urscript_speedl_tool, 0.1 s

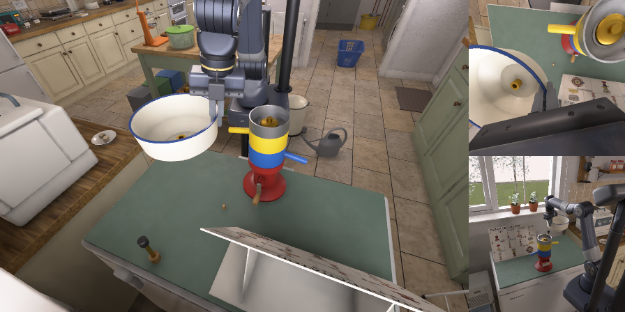R -56 295 433, -12 99 0, 99 12 3, 3. Base. Camera 645, -3 69 72, 100 5 0

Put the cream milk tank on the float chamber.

speedl(in_tool([0.051, 0.165, -0.144, 0.00, 0.00, 0.00]), a=5)
rq_move(255)
set_base([0.000, 0.000, 0.00])
